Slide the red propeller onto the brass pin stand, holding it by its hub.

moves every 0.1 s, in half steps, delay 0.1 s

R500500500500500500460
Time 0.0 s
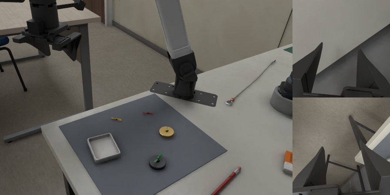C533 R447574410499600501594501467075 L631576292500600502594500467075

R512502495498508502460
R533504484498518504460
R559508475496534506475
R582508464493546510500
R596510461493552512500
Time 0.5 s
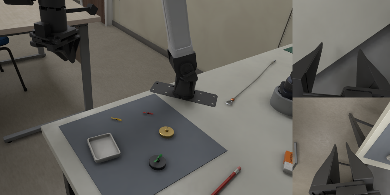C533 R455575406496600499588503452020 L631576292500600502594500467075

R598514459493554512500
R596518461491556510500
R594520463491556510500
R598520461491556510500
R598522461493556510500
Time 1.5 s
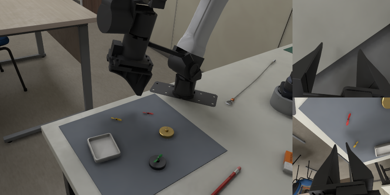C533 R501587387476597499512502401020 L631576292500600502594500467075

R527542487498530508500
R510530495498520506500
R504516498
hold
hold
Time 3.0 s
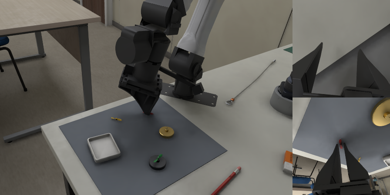C533 R506598384474596503487500401012 L631576292500600502594500467075

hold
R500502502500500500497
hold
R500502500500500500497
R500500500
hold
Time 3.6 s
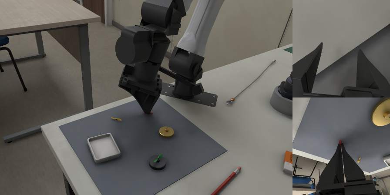C533 R506598384474596503487499401003 L631576292500600502594500467075

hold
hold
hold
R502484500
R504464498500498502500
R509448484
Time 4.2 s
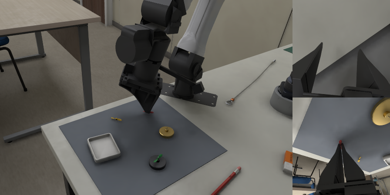C533 R506597384474596503487500401004 L631576292500600502594500467075

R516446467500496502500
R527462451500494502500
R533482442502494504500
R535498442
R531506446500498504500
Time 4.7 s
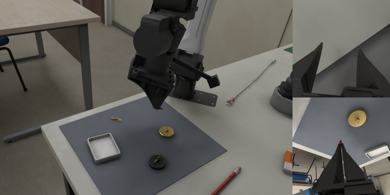C533 R512588374472596502491500400004 L631576292500600502594500467075

R524512457500498502500
R518514471500498502500
R509510482
hold
hold
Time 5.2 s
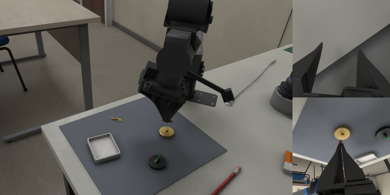C533 R517591366470595502492500400003 L631576292500600502594500467075

hold
R500506494498500502500
R502510492496500504500
R502512494496500504500
R500510498
R500506500500500502500
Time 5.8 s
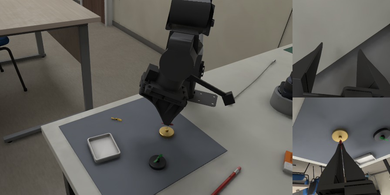C533 R517592365469595500493497400003 L631576292500600502594500467075

R500504500
R500504500
hold
hold
R500506502
R500510504
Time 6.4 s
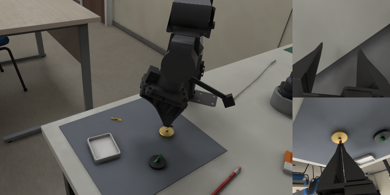C533 R517593365468595499493497400004 L631576292500600502594500467075

hold
R500506504
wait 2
R502504504
R502502506
R500504506
R498508504
hold
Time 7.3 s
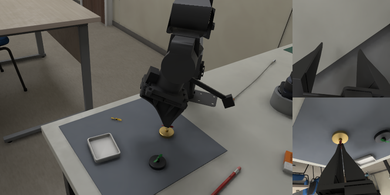C533 R517594365468595499493497400003 L631576292500600502594500467075

hold
hold
R500506502
R498510502
R498514502
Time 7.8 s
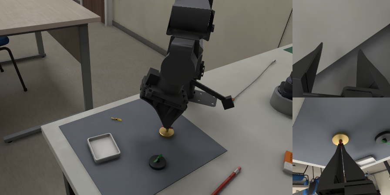C533 R517595365468595499493497400004 L631576292500600502594500467075

R500512500
hold
hold
R500510502502500500511
hold
hold
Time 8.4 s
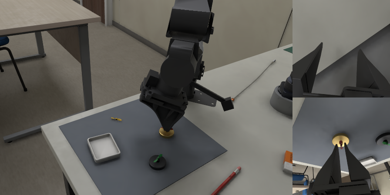C533 R517596365469595500493498400015 L631576292500600502594500467075

hold
R498494502
R500472502
R502444498
R500422494
R498424494
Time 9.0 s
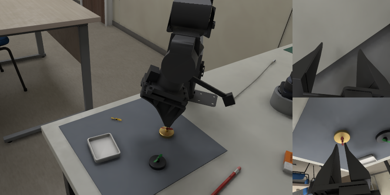C533 R518591366469595501493499400015 L631576292500600502594500467075

R498438498
R500460502
R500478502
R498492500
hold
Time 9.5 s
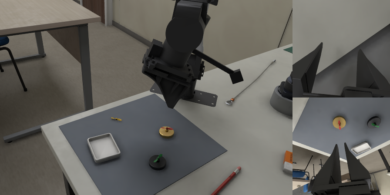C533 R518578365469595501493498400015 L631576292500600502594500467075

hold
hold
hold
hold
hold
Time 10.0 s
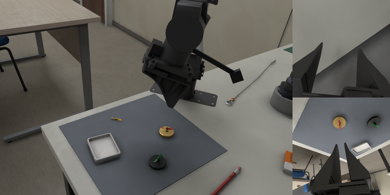C533 R518578365469595501493498400015 L631576292500600502594500467075

hold
hold
hold
hold
hold
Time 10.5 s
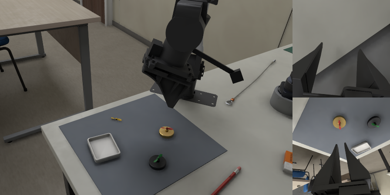C533 R518578365469595501493498400015 L631576292500600502594500467075

done
